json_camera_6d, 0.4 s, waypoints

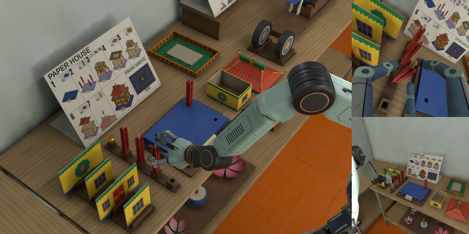R -54 109 1641, -66 -2 75, 62 -57 54, 56, tips 0 -36 146, 31 18 146, -31 18 146. Base. Camera 1394, 0 -69 -72
{"arm": {"position": [-0.054, 0.109, 1.641], "rotation": [-0.412, -0.824, -0.388, 0.624, -0.566, 0.539], "gripper": 0.056, "thumb": [0.000, -0.036, 0.146], "index": [0.031, 0.018, 0.146], "middle": [-0.031, 0.018, 0.146]}, "base": [0.000, 0.000, 0.000]}

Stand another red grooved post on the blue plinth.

{"arm": {"position": [-0.054, 0.109, 1.641], "rotation": [-0.411, -0.825, -0.389, 0.623, -0.565, 0.540], "gripper": 0.037, "thumb": [0.000, -0.024, 0.146], "index": [0.024, 0.014, 0.148], "middle": [-0.024, 0.014, 0.148]}, "base": [0.000, 0.000, 0.000]}
